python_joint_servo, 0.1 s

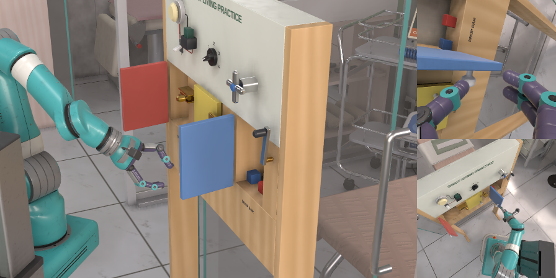R joints 108 -22 142 54 46 47, 96 -312 1062, 39 -69 -61, -66 25 -70, 33, tips 0 -25 122, 10 23 123, -10 23 123. Torso joints 504. Camera -1133 -884 1766, 85 32 -42, 35 -94 0
arm.servo_j([1.890, -0.375, 2.476, 0.936, 0.809, 0.826])
arm.gripper.move(0.033)
arm.move_thumb(0.000, -0.025, 0.122)
arm.move_index(0.010, 0.023, 0.123)
arm.move_middle(-0.010, 0.023, 0.123)
torso.move(0.504)

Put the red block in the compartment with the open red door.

arm.servo_j([1.995, -0.276, 2.395, 0.891, 0.921, 0.571])
arm.gripper.move(0.034)
arm.move_middle(-0.010, 0.023, 0.124)
